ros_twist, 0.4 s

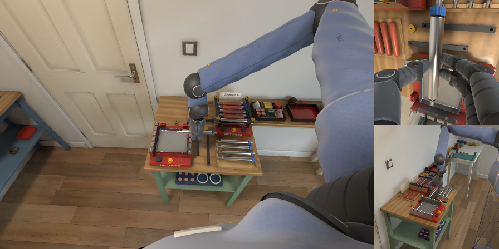R 615 -252 145, 26 -12 -96, -89 36 -29, 15, tips 0 -23 176, 15 15 178, -15 15 178. Base. Head -19 51. Camera 129 -32 867, 59 -20 -78, -33 -94 0

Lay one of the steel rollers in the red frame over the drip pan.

twist: {linear: {x: 0.164, y: 0.136, z: -0.036}, angular: {x: 0.00, y: 0.00, z: 0.00}}
gripper: {position: 0.001}
thumb: {thumb_x: 0.000, thumb_y: 0.000, thumb_z: 0.000}
index: {index_x: 0.000, index_y: 0.000, index_z: 0.000}
middle: {middle_x: 0.000, middle_y: 0.000, middle_z: 0.000}
cmd_vel: {linear: {x: 0.000, y: 0.000}, angular: {z: 0.000}}
head: {pan: 0.00, tilt: 0.00}
